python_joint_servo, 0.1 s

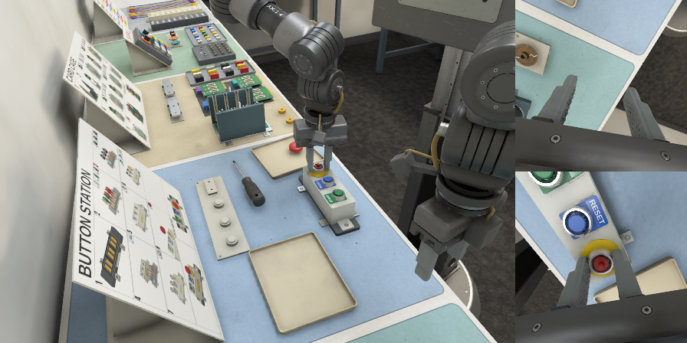R joints 83 8 -112 112 -71 -15 134, 385 -72 75, 0 0 -100, 86 -51 0, 28. L joints 101 40 -117 110 -68 1 -117, 486 293 171, 0 0 -100, -100 10 0, 56. Torso joints 864. Base. Camera 862 434 617, -41 -67 -62, -82 57 -8
right.servo_j([1.443, 0.138, -1.956, 1.954, -1.241, -0.266, 2.335])
right.gripper.move(0.028)
left.servo_j([1.758, 0.693, -2.045, 1.919, -1.189, 0.019, -2.042])
left.gripper.move(0.056)
torso.move(0.864)
base.move(0.000, 0.000, 0.000)

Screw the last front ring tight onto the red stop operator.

right.servo_j([1.456, 0.132, -1.979, 1.951, -1.216, -0.259, 2.849])
right.gripper.move(0.038)
left.servo_j([1.756, 0.693, -2.046, 1.917, -1.188, 0.019, -2.044])
